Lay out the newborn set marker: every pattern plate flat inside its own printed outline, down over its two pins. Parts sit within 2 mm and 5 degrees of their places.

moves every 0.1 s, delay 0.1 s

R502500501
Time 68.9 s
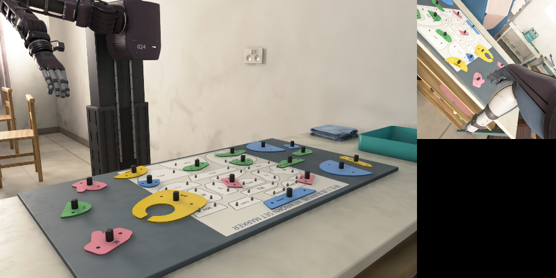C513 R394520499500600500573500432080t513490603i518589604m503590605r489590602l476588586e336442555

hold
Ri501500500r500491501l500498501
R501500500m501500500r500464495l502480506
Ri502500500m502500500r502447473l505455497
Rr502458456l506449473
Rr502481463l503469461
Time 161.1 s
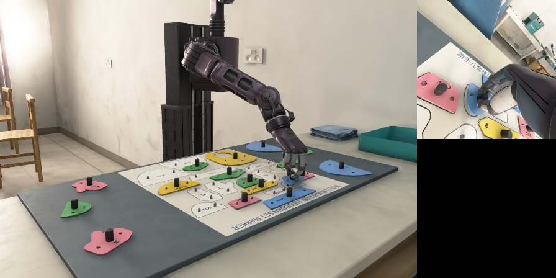C513 R557569462497600499552501415007t513527604i520546605m505548605r491535551l482534546e496498519

R500506502
hold
R500500501
hold
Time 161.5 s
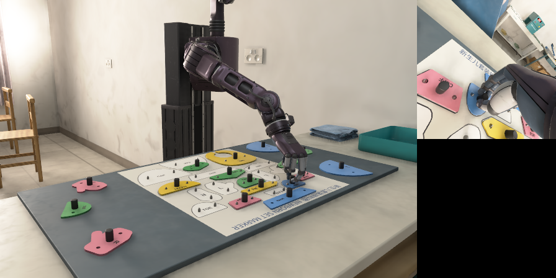C513 R557571462497600499552501415007t513527604i520546605m505548605r491535551l482534546e497499519

hold
Ri499499499m500499499
R500498502t500501500i500499500m500499500
Rt500499500i500501500m500501500
Rt500497500i500503500m500503500
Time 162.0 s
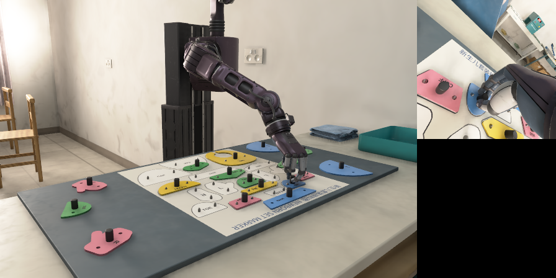C513 R557571462497600499552501415009t513526604i520547606m505549605r491535551l482534546e497498519

R500499501t500495500i500505500m500505500
R500497501t500494500i500510500m500508500r500500502l500500501
R500488501t500498500i500508500m500505500l501499502
R501478503r500500503l501499502
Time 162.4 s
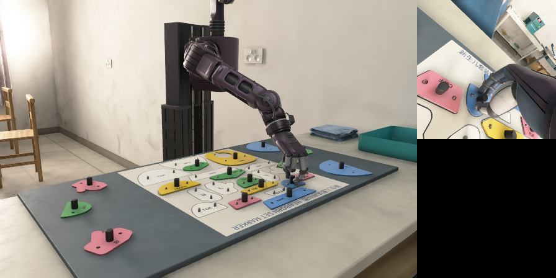C513 R557569462497600499552501415022t512521604i520556605m505556605r491535552l482534547e496498519

R509476508500496500500i500501500l501499502
R519480515500492500500r500500502
R530485524500487500500l500500502e509491500
R539489530500483499500e515492500
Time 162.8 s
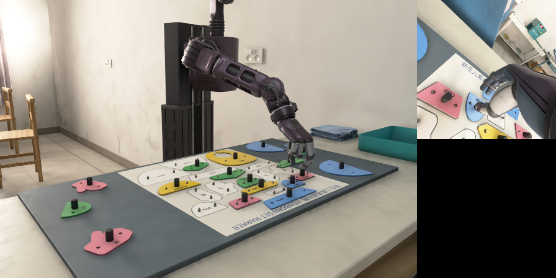C513 R564561467498600499561501421022t513522604i520557605m505556605r491535554l482533549e497494519

R543494533500481499500r500499501
R545497534501481499500
R544499534501481499500
R543500533500481499500
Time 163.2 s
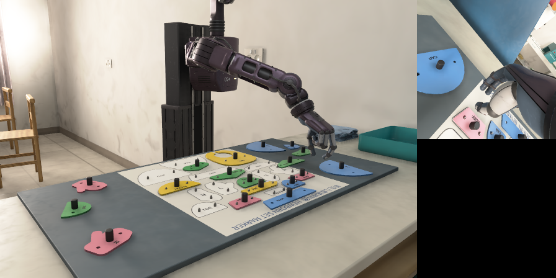C513 R580559479499600500578501438022t513522604i520557605m505556605r492534555l482533550e503493520

R541503531500481499500
R538505528500483499500
R528508522500488500500
R518509515500493500500
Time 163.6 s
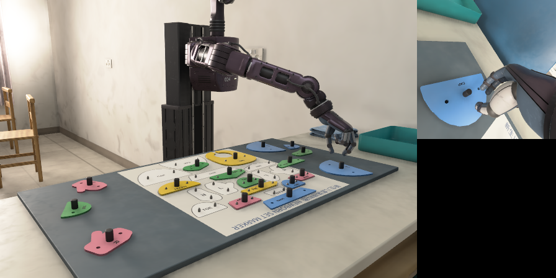C513 R598562492500600499592500461022t513522604i520557605m505556605r492534555l482533550e517498523

R508506507500496500500
Re502499502
hold
hold
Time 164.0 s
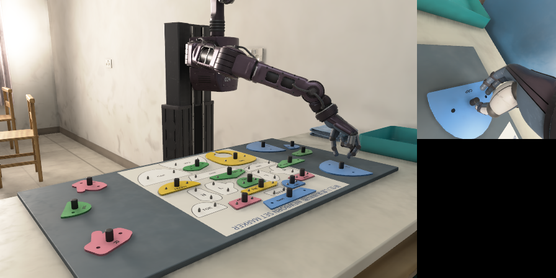C513 R600563493500600500593500464022t513522604i520557605m505556605r492534555l482533550e519499524

R499507502500501499500
R499515502t500504500i500495500m500495500
R499517502
R500513502t500504500i500494500m500495500
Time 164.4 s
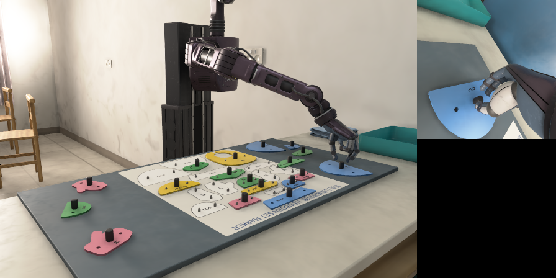C513 R600568493500600500593500463016t513525604i520553606m505553605r492534555l482533550e520502525

R499508501500500500500t500504500i500494500m500495500
R499504501i500494500m500495500
Ri499494500m500497500
Rt500499500i499494500m500500499
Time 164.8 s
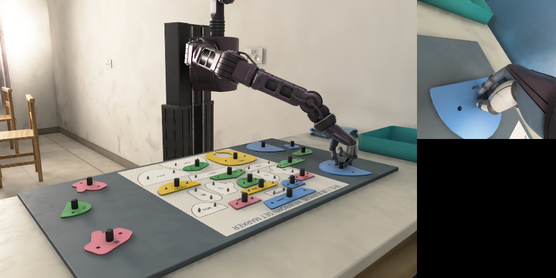C513 R600571493501600500593499463008t513527605i520546606m505549606r492534555l482533550e520503525

Rt500505499i499498499m500497499r500500499l500500499
Ri500499499r500500498l500500498
Rt500507498i500499498m500496499r500500497
Ri500500499l501500498
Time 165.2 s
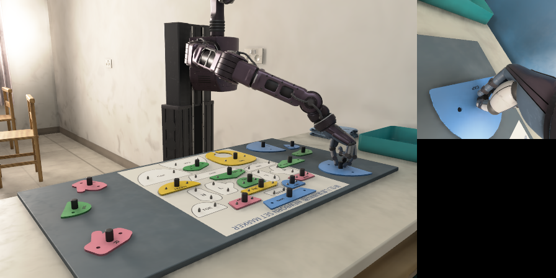C513 R600571493500600500593500463007t513527605i520544606m506549606r492534553l482533549e520503525

Rr500501498l501500498
Rt500506499
R500499501
R500494501
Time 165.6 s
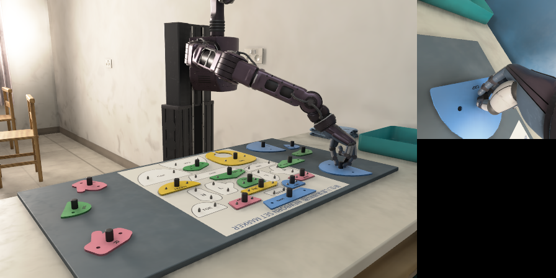C513 R600571493500600500593500463007t513527604i520545605m506549606r492534552l482533547e520503525

R499487501
R496479501500501500500
R490475501500503500500
R479478499500507500500
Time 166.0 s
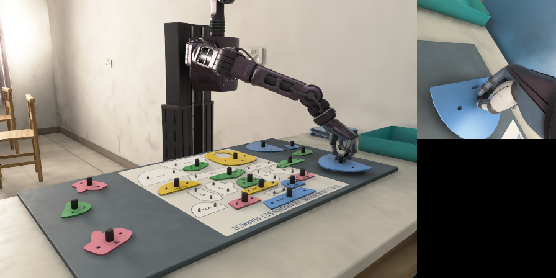C513 R599565493500600500593500462007t513527605i520545605m506549606r492534552l482533547e519501524

R466484498500511500500e467478489
R454490497500514500500t500507498i500498499m499495498r500500499l500501499
R446494496500517500500
R442498495501519500500
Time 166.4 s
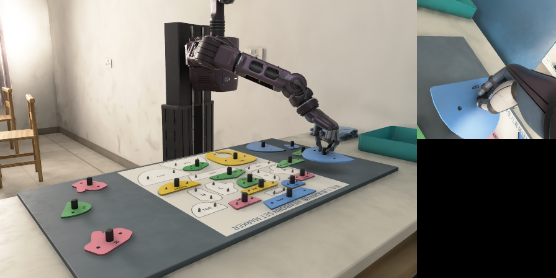C513 R581559491501600499583499445006t513528605i520545605m505549606r492534551l482534546e500491519

R441499495501519500500
R441500495500519501500
R441499495500519501500
R441500495500519500500
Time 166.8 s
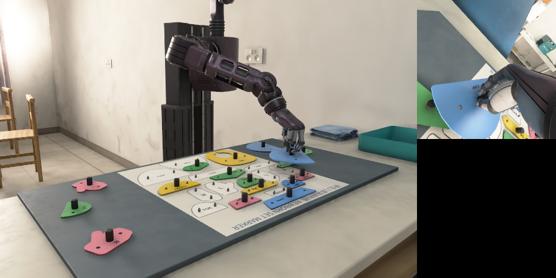C513 R556559489501600500565499424006t513528605i520544605m505549606r492534551l482534546e478492520

R441500495500519500500
R442500495501519500500
R442499495501519501500
R441500495500519501500
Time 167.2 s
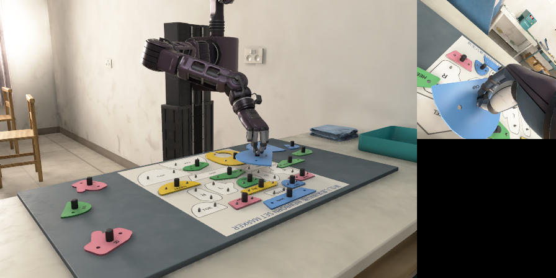C513 R531559486501600500541500409006t513528605i520544605m505549606r492534551l482534546e459494526

R442500495500518501500
R441500494500519500500
R441500494500519500500e466507526
R442500495500519501500e469510526
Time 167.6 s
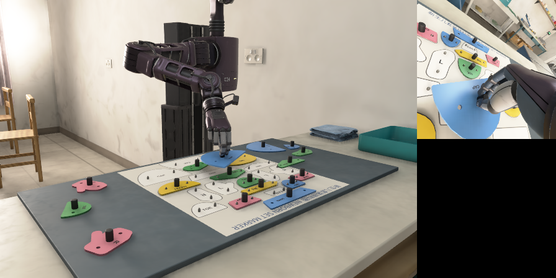C513 R509559484501600500519499402006t513528605i520544605m505549606r492534551l482534546e447495533

R443500495500518501500e473508525
R444501494500518501500e476504524
R445503495500518500500e481505522
R452507495500516500500
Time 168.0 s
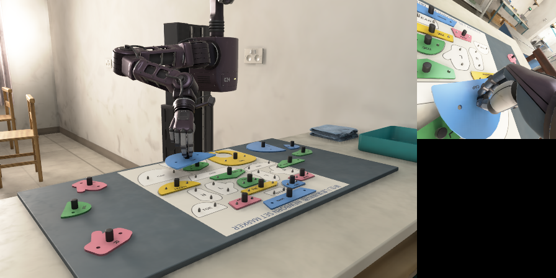C513 R482560481501600500489500401006t513528605i520544605m505549606r492534551l482534546e433499547

R463511496500512500500
R476516498500508501500
R488518499500505501500
R495512500
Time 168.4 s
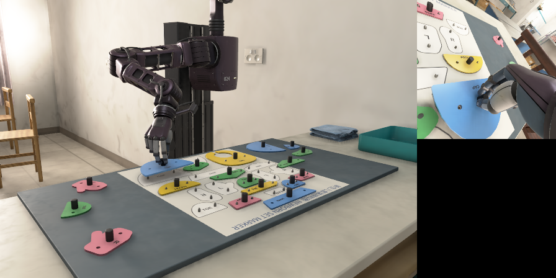C513 R470565480501600500476500403006t513528605i520544605m505549606r492534551l482534546e430500550

R499504500
hold
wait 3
R502499500
hold
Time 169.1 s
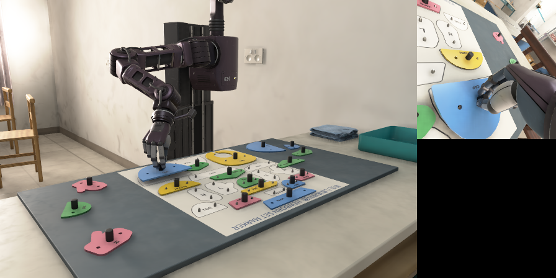C513 R469568480500600500475500403006t513528605i520544605m505549606r492534551l482534546e431500549

R502499500
hold
hold
hold
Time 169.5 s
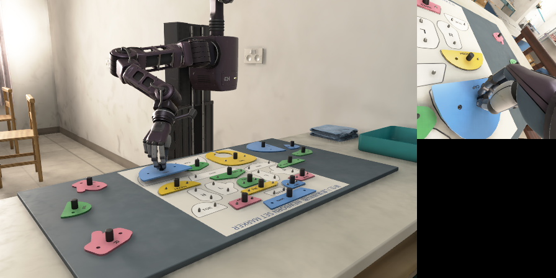C513 R470568480500600500475500403006t513528605i520544605m505549606r492534551l482534546e431500549

R501499499500497503500
R502498497500494505500
R502499498500495504500
R501501500
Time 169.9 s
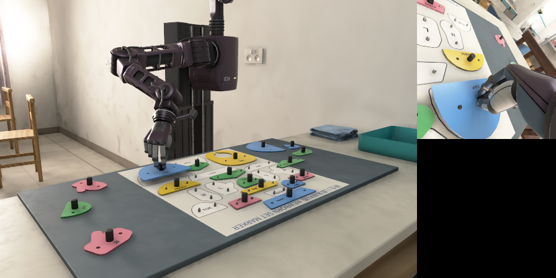C513 R470567479496600500480499402006t513528605i520544605m505549606r492534551l482534546e432499548

R500504501500500501500
R501506500
R501507500
R501507501
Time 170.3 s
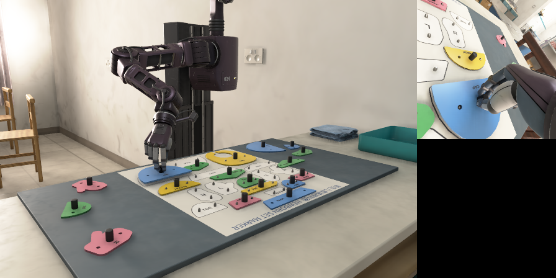C513 R470569478495600500481499402006t513528605i520544605m505549606r492534551l482534546e432499547

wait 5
Rt500503499i499500500m500497499
R501499500t499500500i500499500m500499500
Rt500498500i500502500m500502500
Rt500496500i501504500m500504500
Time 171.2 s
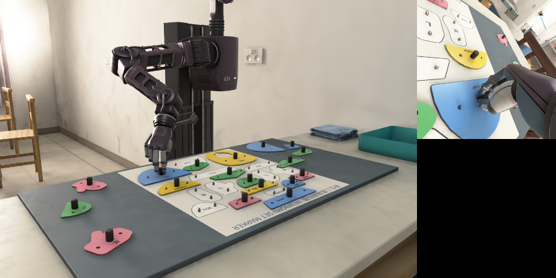C513 R470571479495600500481499402008t513526605i520545605m505550606r492534551l482534546e433499547

Rt500493499i502513500m500508499r500500501l500500501
R501498501i500511500r500500502
R501489501t500498500i499507500m500504500l500500502
R500479499500501500500m500501500r500500502
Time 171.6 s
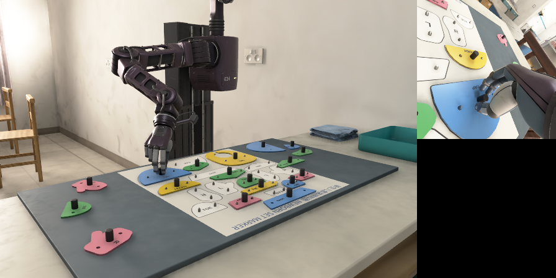C513 R470570479495600500481499402023t512521604i521556605m505557605r492534552l482534547e433499547

R495477490500505500500
R489481479500509500500t500501500r500500502l500500501e505501494
R483486469499513499500e511501487
R478490466499517499500e513499486
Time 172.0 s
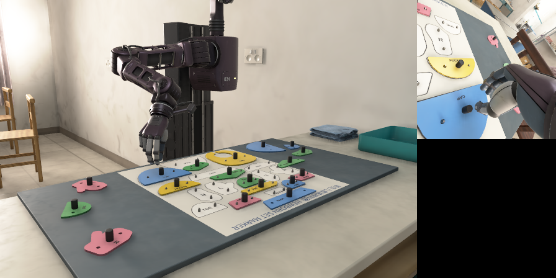C513 R467562473496600500472499404022t513522604i520556605m505557605r492534554l482534548e433499547

R474493469499518499500r500499501l500500501
R471496474499518500500
R468498480499519500500l500499501
R466499485499519499500l501499501
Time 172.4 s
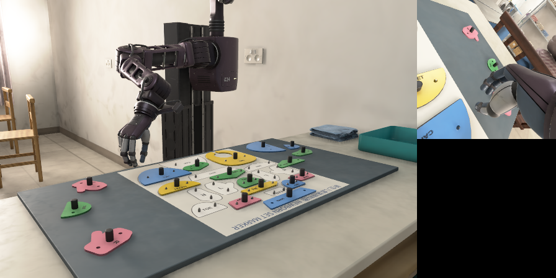C513 R453559459498600500445499416022t513522604i520556605m505557605r492533555l482534549e440498539

R463499491499519499500
R461500496499518500500
R459503502499518500500
R459506506499518499500
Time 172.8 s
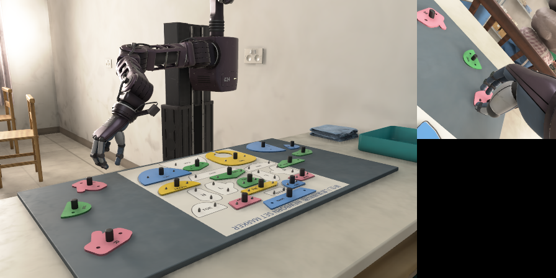C513 R437560457499600500425499434022t513522604i520556605m505557605r492533555l482533550e442497538

R467508508500514499500
R479508507500508500500
R490505504500504501500
hold
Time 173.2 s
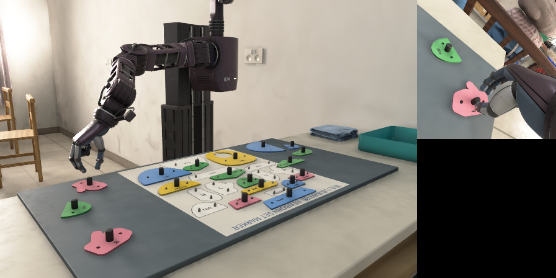C513 R426563459500600500416500446022t513522604i520556605m505557605r492533555l482533550e442497537

hold
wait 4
R501499502
hold
R501499502
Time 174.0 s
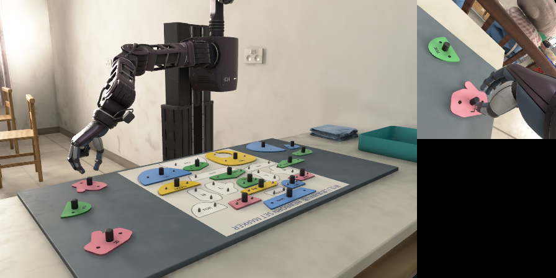C513 R426563459500600500416500446022t513522604i520556605m505557605r492533555l482533550e442497537

hold
hold
R502507500
R502515500t500505500i500496500m500495500
